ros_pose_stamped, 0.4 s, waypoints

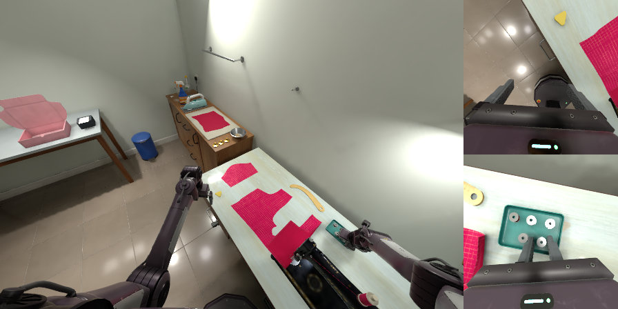R 487 -552 782, 34 -21 -92, -53 -84 0, 26. L 524 212 965, 0 0 -100, 0 -100 0, 110. Base. Camera 139 7 1662, 73 8 -68, 11 -99 0
right_pose: {position: {x: 0.4865, y: -0.5518, z: 0.7823}, orientation: {x: 0.940, y: -0.273, z: 0.195, w: 0.055}}
right_gripper: {position: 0.0264}
left_pose: {position: {x: 0.5243, y: 0.2115, z: 0.9646}, orientation: {x: -1.000, y: 0.000, z: 0.001, w: 0.000}}
left_gripper: {position: 0.1100}
base: {forward: 0.0000, left: 0.0000, turn_left: 0.000}

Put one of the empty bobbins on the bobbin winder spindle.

right_pose: {position: {x: 0.4856, y: -0.5523, z: 0.7804}, orientation: {x: 0.940, y: -0.273, z: 0.196, w: 0.056}}
left_pose: {position: {x: 0.5237, y: 0.2114, z: 0.9649}, orientation: {x: -1.000, y: 0.000, z: 0.002, w: 0.000}}
base: {forward: -0.0001, left: -0.0001, turn_left: 0.000}
